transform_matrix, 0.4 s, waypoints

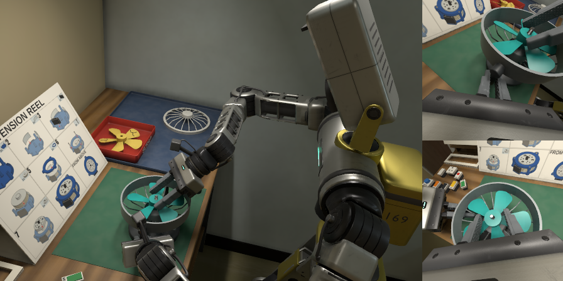R 475 55 980, 62 40 -67, 54 -84 0, 48. L 480 149 916, 42 -71 -57, -86 -51 0, 12. Base. Camera 259 761 1670, 12 -82 -56, -97 -22 12
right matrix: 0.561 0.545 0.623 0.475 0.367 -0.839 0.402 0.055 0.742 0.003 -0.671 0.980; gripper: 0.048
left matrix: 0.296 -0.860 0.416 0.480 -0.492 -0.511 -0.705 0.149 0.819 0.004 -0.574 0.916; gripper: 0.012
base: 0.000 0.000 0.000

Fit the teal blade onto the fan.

right matrix: 0.562 0.545 0.622 0.476 0.368 -0.839 0.401 0.056 0.740 0.004 -0.672 0.994
left matrix: 0.292 -0.861 0.417 0.479 -0.496 -0.509 -0.704 0.148 0.818 -0.001 -0.575 0.914; gripper: 0.000
